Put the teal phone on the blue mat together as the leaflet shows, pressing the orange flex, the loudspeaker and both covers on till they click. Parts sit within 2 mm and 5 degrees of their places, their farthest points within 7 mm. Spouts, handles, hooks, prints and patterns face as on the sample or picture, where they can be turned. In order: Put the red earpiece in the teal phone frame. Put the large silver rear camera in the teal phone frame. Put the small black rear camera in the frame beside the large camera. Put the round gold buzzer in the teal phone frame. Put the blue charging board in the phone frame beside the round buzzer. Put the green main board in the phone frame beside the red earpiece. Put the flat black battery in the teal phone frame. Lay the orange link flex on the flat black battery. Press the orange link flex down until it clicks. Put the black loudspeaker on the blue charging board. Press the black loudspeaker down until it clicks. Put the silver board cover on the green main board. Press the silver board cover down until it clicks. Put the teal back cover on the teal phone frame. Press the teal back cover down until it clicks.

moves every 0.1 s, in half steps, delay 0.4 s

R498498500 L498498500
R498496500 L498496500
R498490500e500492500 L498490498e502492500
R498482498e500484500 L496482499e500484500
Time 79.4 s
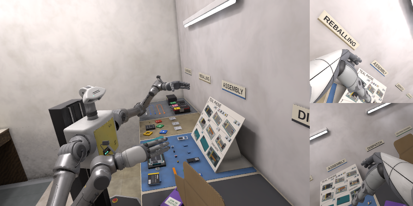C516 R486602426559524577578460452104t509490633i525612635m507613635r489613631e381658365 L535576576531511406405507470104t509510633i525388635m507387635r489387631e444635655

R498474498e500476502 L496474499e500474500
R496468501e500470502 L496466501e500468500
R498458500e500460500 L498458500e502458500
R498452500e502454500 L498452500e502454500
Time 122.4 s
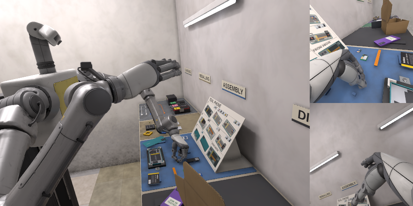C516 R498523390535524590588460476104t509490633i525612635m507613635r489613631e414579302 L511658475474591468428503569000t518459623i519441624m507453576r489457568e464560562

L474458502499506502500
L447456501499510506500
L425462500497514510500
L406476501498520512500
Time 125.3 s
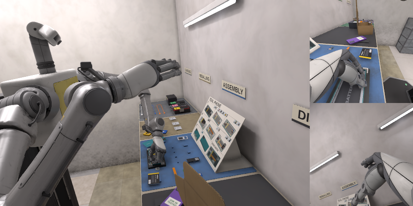C516 R498523390535524590588460476104t509490633i525612635m507613635r489613631e414579302 L475657475453585475448496585000t518459623i519441625m507453572r489455564e461554567

Lt500501500i500498500
Lt500503500i500496500m500500502r500500502
Lt499505500i499495500
Lt499504500i499495500m500500505r500501504
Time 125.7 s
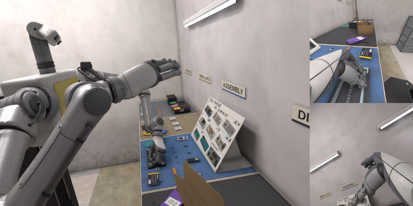C516 R498523390535524590588460476104t509490633i525612635m507613635r489613631e414579302 L475657475454586476447496585000t518460622i519440624m507453572r489455564e461554567

Lt500502500m499500505r500501504
Li499496500m499500502r500501504
Lm500500502r500500503
L498500499m500500502
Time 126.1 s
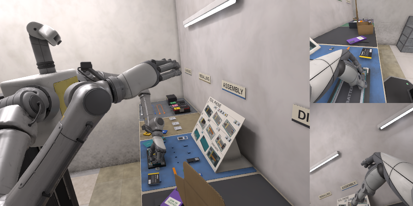C516 R498523390535524590588460476104t509490633i525612635m507613635r489613631e414579302 L475657475454586476447496585002t517463623i519437624m507453573r489456566e461554567

Li499497501
Lm500500502
Li499496502m500500502
L497498501
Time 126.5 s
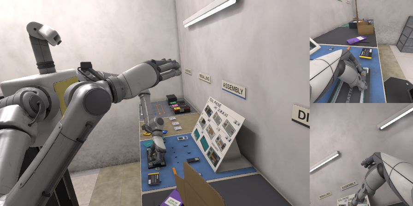C516 R498523390535524590588460476104t509490633i525612635m507613635r489613631e414579302 L475657475454586476447496585004t517464623i519436622m507453578r489456571e461554567

L498490499
L501482498i499496502
L514470492500490500500
L530462487501480498500i500502500
L546464479503470499500
L555472475503464499500
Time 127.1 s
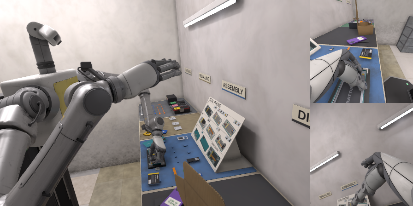C516 R498523390535524590588460476104t509490633i525612635m507613635r489613631e414579302 L475654475455586475447496585006t517464623i518432625m507453580r489456571e461553567

L560480474503462499500i500502499
L561486472504460497500
L561490472504460497500
L561492472504460497500
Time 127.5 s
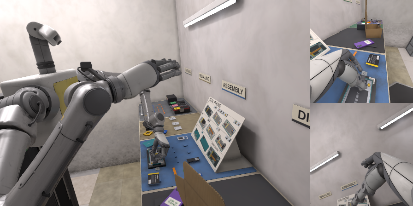C516 R498523390535524590588460476104t509490633i525612635m507613635r489613631e414579302 L484648470460586469432495573005t517464623i518433625m507453580r489456571e461550568

L561496472504460497500
L559500471504458497500
L559502471505458496500e511544467
L559502471505460496500e517538461
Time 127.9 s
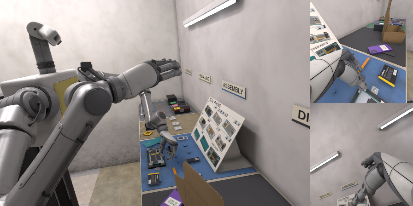C516 R498523390535524590588460476104t509490633i525612635m507613635r489613631e414579302 L498646464470587461414494551004t517464623i518434624m507453580r489456571e462555566

L560504469502460496500e521536454
L560510469504460497500e519542449
L560514469504460497500e520544443
L559518471504460497500e520544435
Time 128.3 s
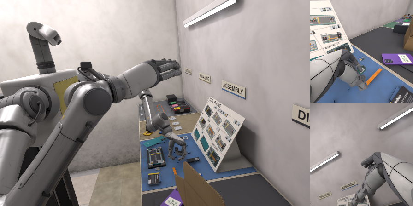C516 R498523390535524590588460476104t509490633i525612635m507613635r489613631e414579302 L512646458484589457403494524004t517464623i518434624m507453580r489456571e464562560

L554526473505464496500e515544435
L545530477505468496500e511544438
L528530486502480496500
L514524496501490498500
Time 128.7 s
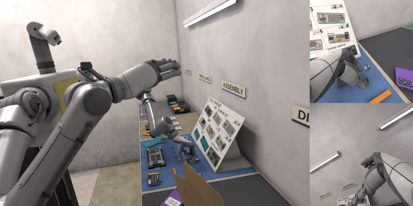C516 R498523389535524590588460476104t509490633i525612635m507613635r489613631e414579302 L525649451496590456400494496004t517464623i518434624m507453580r489456571e468570549

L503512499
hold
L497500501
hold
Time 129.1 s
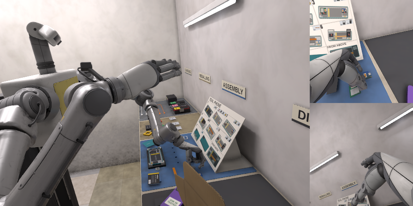C516 R498523389535524590588460476104t509490633i525612635m507613635r489613631e414579302 L533656448504591458402495480004t517464623i518434624m507453580r489456571e470577540

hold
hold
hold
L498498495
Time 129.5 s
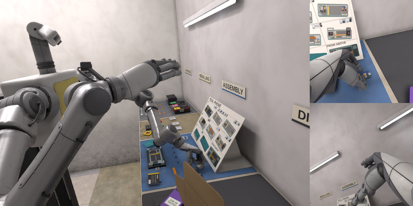C516 R498523389535524590588460476104t509490633i525612635m507613635r489613631e414579302 L533656448505591458402496480004t517464623i518434624m507453580r489456571e469578539

L501498485
L506504472
L508510465
L505516475e507510467
L502516492
L499508502
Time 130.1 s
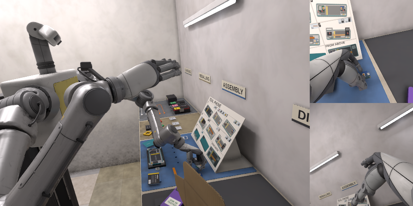C516 R498523390535524590588460476104t509490633i525612635m507613635r489613631e414579302 L533656445505591458402496480004t517464623i518434624m507453580r489456571e470579536

hold
L496498503
Lt500498500i500502500
Lt501495500i501505500
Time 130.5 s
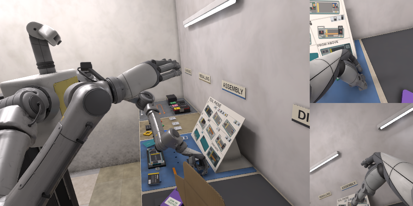C516 R498523389535524590588460476104t509490633i525612635m507613635r489613631e414579302 L535660441505591458402496480004t517464623i518434624m507453580r489456571e471581532

Lt501495500
Lt501494500i501505500
Lt501494500i500505500
Lt501495500i500505500
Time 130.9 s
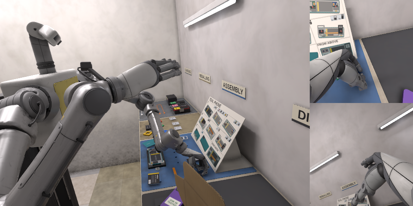C516 R498523389535524590588460476104t509490633i525612635m507613635r489613631e414579302 L534660441505591458402496480002t517463623i519436624m507453580r489456571e471581532

Lt500498499i500502499
Lt501495497i501505496m500500498r500500498
Lm500500496r500500497
Lt501493498i501506498r500500497
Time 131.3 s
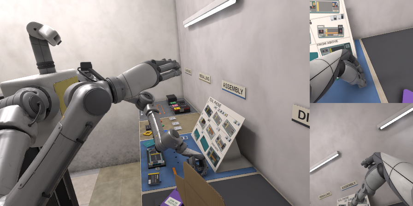C516 R498523389535524590588460476104t509490633i525612635m507613635r489613631e414579302 L534660441505591458402496480000t518458623i519440625m507453580r489456571e471581532

Li501506498m500500497r500500497
Lt501494498m500500497r500500497
L499490502
L496480503m500500497r500499498
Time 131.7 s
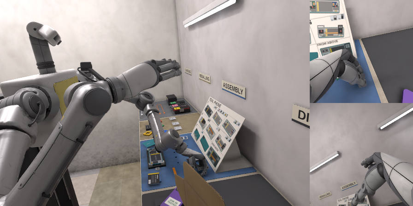C516 R498523389535524590588460476104t509490633i525612635m507613635r489613631e414579302 L534660441505591458402496480000t518458623i519440624m507453577r489456569e471581532

L489464508499502502500
L475452516499506502500
L452446529497512501500e497460555
L431452542496516503500e487456573
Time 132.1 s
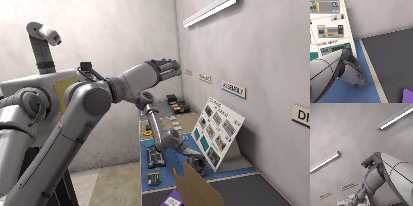C516 R498523389535524590588460476104t509490633i525612635m507613635r489613631e414579302 L534659441505591458402496480000t518458623i519440625m507453574r489456565e471580533

L415462551497520505500
L406472555497522505500
L402484558495524504500e456472583
L399492559495524504500
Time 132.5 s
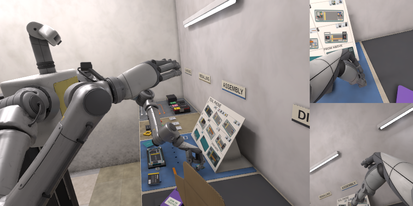C516 R498523389535524591588460476104t509490633i525612635m507613635r489613631e414579302 L525648446501590456401495487000t518458623i519439625m507453573r489455565e470573544

L399498559497524505500
L399508559496524507500
L406518555496522507500e442490559
L413524550495520504500e446494548
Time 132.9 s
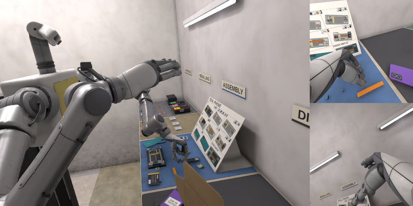C516 R498523390535524591588460476104t509490633i525612635m507613635r489613631e414579302 L508644456493589455400492501000t518458623i519439625m507453573r489455565e461567561

L432532540496516503500
L452538529498512504500
L473534515
L490526506499504502500
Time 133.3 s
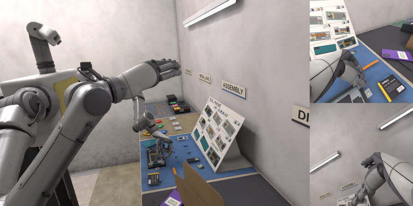C516 R498523390535524591588460476104t509490633i525612635m507613635r489613631e414579302 L486647469482588455402489518000t518458623i519439625m507453573r489455565e448565575

L497512501
L499504502500500500500
hold
hold
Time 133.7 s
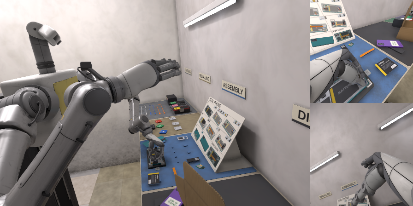C516 R498523390535524590588460476104t509490633i525612635m507613635r489613631e414579302 L479653473479587455403488523000t518458623i519439625m507453573r489455565e443569577

hold
hold
hold
L497500501499488497500
L496500500499476497500
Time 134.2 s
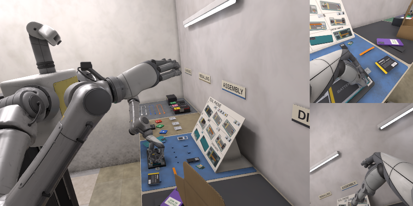C516 R498523390535524590588460476104t509490633i525612635m507613635r489613631e414579302 L479654473478587455404488524000t518458623i519439625m507453573r489455565e443569577

L493500501499470497500
L493500501499470497500
L496502500497470496500e477538492
L496502500497470496500
L494502499500470496500
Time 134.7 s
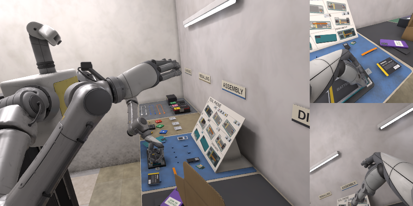C516 R498523390535524590588460476104t509490633i525612635m507613635r489613631e414579302 L479654473486587453401489510000t518458623i519439625m507453573r489455565e438574578

L494500499500472496500t500494498i501507496m500499499r500499499
L496500500499482497500t500494498
L498504499t500494498
L500504500t500494498
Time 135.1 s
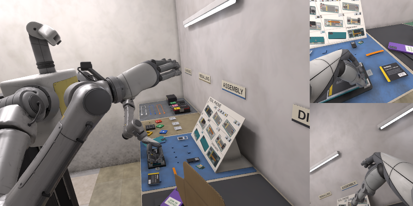C516 R498523390535524590588460476104t509490633i525612635m507613635r489613631e414579302 L479655473498587450401492489000t518458623i519439625m507453573r489455565e433582576

L499504502t500494497
L498502504t500494497
L497500505503500499500t500494497i501506497
L498500504507500499500t500493497
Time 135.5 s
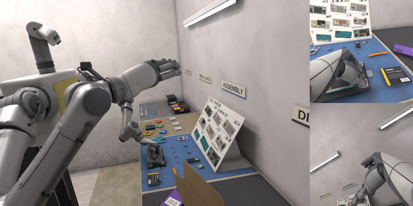C516 R498523390535524590588460476104t509490633i525612635m507613635r489613631e414579302 L479655472503586450402493481000t518458624i519440624m507452572r489454564e431586575

L498500499511500501500t500493498e525496488
L501500498508500502500t500493498
L503500499504500500500t500493498
L502500501502500496500t500493497
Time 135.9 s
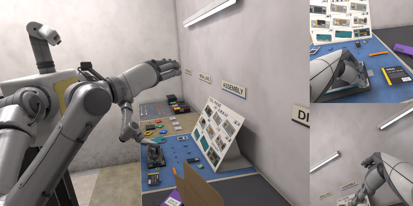C516 R498523390535524590588460476104t509490633i525612635m507613635r489613631e414579302 L479656473503588452402493481000t518459623i519440624m507452572r489454564e431586574

L497498501500500496500t500495498i501505498
Lt500498499i500502499
L497500501t500501500i500499500
hold
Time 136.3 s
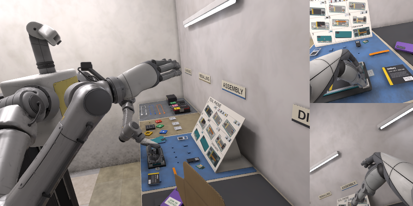C516 R498523390535524590588460476104t509490633i525612635m507613635r489613631e414579302 L480656473504589456402495480000t518458624i519440624m507452572r489454564e434586573

Lt500501500i500498500
Lt500502500
Lt499504500i499496500
Lt499508500i499494500m500500502r500501502
